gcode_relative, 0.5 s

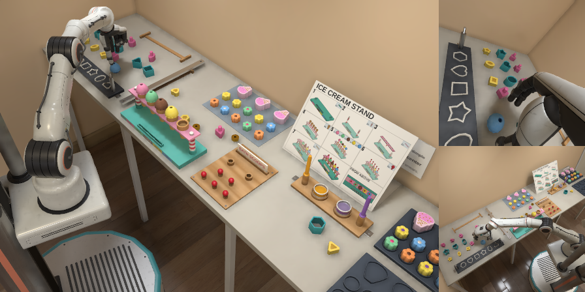R 435 755 100, 0 -1 -100, 42 91 -1, 85, tips 21 13 177, 34 119 178, 9 119 178, -14 57 94, -31 55 84. Base. Camera 152 -1036 1204, 30 64 -70, 90 -43 0

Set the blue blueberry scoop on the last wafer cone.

G91 G1 X-0.2 Y1.2 Z-8.7 A-0.2 B-0.2 C0.3 S84.9
